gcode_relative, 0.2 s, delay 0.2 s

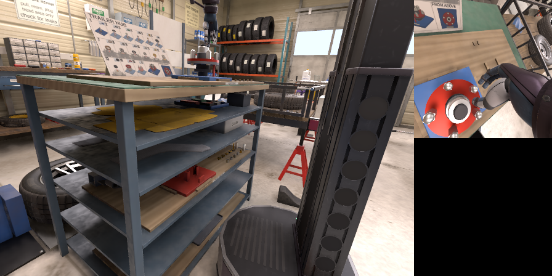R 447 -217 1036, -8 36 -93, 20 -91 -37, 31, tips 13 18 105, 20 61 105, 5 61 106, -8 34 55, -18 33 50. Base. Camera 126 707 891, 29 -91 -30, -95 -32 5

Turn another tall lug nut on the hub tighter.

G91 G1 X1.1 Y5.0 Z0.7 A-0.1 B0.1 C8.1 S30.7
